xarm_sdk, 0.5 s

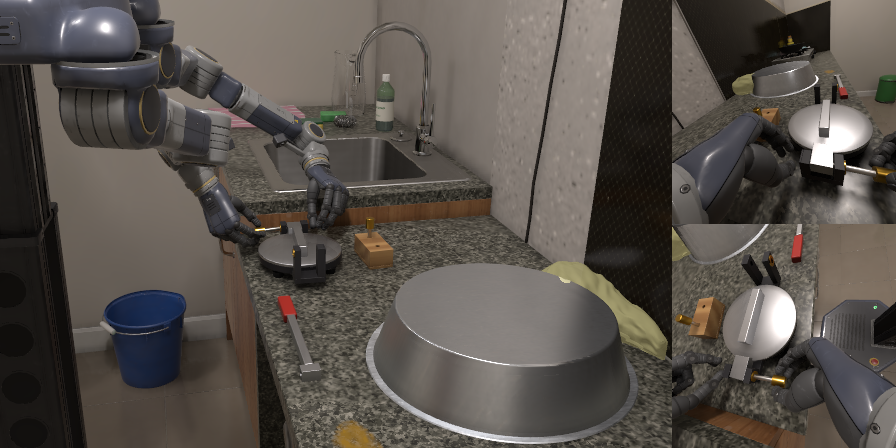R 286 317 40, 69 41 -60, 2 -84 -54, 18, tips 16 30 124, 24 61 126, 6 64 125, -10 40 66, -21 39 60. L 422 327 45, -25 -47 -85, -56 78 -27, 11, tips 15 -32 124, 24 -58 125, 6 -58 125, -10 -41 66, -22 -39 60. Base. Camera 215 -1152 617, 15 92 -36, 99 -16 1
right.set_servo_cartesian([286.2, 317.1, 40.5, -137.8, -35.8, -26.4])
right.set_gripper_position(156)
right.move_thumb(15.5, 29.9, 124.2)
right.move_index(24.0, 61.4, 125.6)
right.move_middle(6.4, 63.6, 124.9)
right.move_ring(-9.8, 40.3, 66.0)
right.move_little(-21.1, 39.4, 59.6)
left.set_servo_cartesian([421.5, 327.4, 45.3, -162.4, -27.4, -152.6])
left.set_gripper_position(95)
left.move_thumb(15.2, -32.4, 124.0)
left.move_index(23.6, -58.2, 125.5)
left.move_middle(6.4, -58.1, 125.3)
left.move_ring(-9.9, -40.8, 65.6)
left.move_little(-21.5, -39.1, 59.5)
base.move(0.0, 0.0, 0.0)

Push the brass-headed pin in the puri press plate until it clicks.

right.set_servo_cartesian([286.6, 317.0, 40.5, -137.8, -35.8, -26.4])
right.set_gripper_position(0)
right.move_thumb(16.3, 43.0, 121.3)
right.move_index(22.8, 52.2, 123.5)
right.move_middle(5.9, 57.4, 123.5)
right.move_ring(-9.8, 40.3, 64.0)
right.move_little(-21.1, 39.4, 57.6)
left.set_servo_cartesian([415.5, 327.6, 44.2, -162.4, -27.4, -152.7])
left.set_gripper_position(0)
left.move_thumb(15.3, -38.6, 125.0)
left.move_index(23.6, -50.0, 125.6)
left.move_middle(6.4, -50.5, 125.4)
left.move_ring(-9.9, -40.7, 65.0)
left.move_little(-20.7, -38.9, 59.0)
base.move(0.0, 0.1, 0.0)
